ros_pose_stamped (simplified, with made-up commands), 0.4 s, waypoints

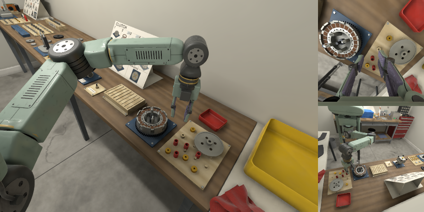R 740 7 138, -1 0 -100, 64 -77 0, 38. Base. Camera 378 -246 547, 52 54 -66, 76 -64 8
pose: {position: {x: 0.7403, y: 0.0074, z: 0.1376}, orientation: {x: -0.941, y: -0.339, z: 0.003, w: 0.001}}
gripper: {position: 0.0378}
base: {forward: 0.0000, left: 0.0000, turn_left: 0.000}

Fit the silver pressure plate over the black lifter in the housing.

pose: {position: {x: 0.8022, y: -0.1141, z: 0.1205}, orientation: {x: -0.993, y: -0.122, z: 0.000, w: 0.003}}
gripper: {position: 0.0826}
base: {forward: 0.0001, left: 0.0000, turn_left: 0.000}
